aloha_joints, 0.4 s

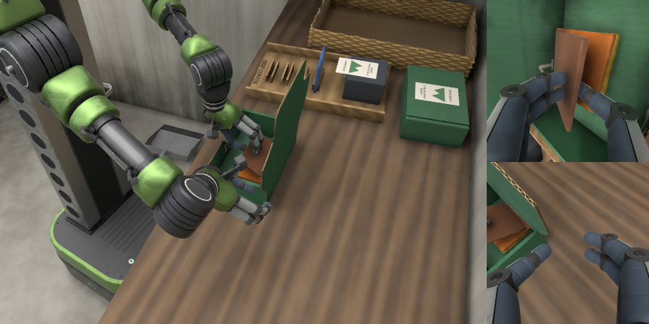R joints 8 34 39 50 -101 2, 654 -128 967, 38 61 -70, 86 -51 1, 39, tips 0 -29 145, 12 28 147, -12 28 146. L joints -27 4 78 -2 -79 38, 537 61 884, 67 13 -73, -72 -13 -68, 5, tips 0 13 145, 12 -9 146, -12 -10 145. Torso joints 813. Base. Camera 933 -601 1687, -36 56 -74, 84 54 0
[-0.466, 0.070, 1.356, -0.036, -1.380, 0.659, 0.04, 0.000, 0.013, 0.145, 0.012, -0.009, 0.146, -0.012, -0.010, 0.145, 0.144, 0.588, 0.679, 0.871, -1.768, 0.029, 0.31, 0.000, -0.029, 0.145, 0.012, 0.028, 0.147, -0.012, 0.028, 0.146, 0.813, 0.000, 0.000, 0.000]

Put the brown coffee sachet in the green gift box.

[-0.427, 0.123, 1.354, 0.045, -1.545, 0.611, 0.11, 0.000, 0.019, 0.144, 0.012, -0.017, 0.145, -0.012, -0.017, 0.145, 0.144, 0.586, 0.682, 0.871, -1.769, 0.030, 0.32, 0.000, -0.029, 0.145, 0.012, 0.028, 0.147, -0.012, 0.028, 0.146, 0.813, 0.000, 0.000, 0.000]
